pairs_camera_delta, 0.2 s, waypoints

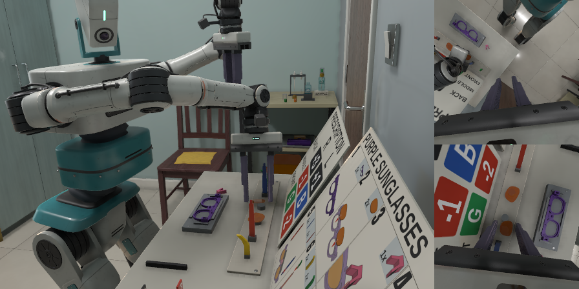R 107 136 939, 3 100 1, -99 3 14, 50. L 49 -165 1095, 6 95 29, -53 -22 82, 29. Base. Camera 438, -6 -95 -29

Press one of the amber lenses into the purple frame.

R: position x=+1 y=+1 z=+0 rotation rx=-0.1 ry=+0.1 rz=-0.1 grip=-19 | L: position x=+0 y=-1 z=+1 | base forward=+0 left=+0 turn_left=+0.0
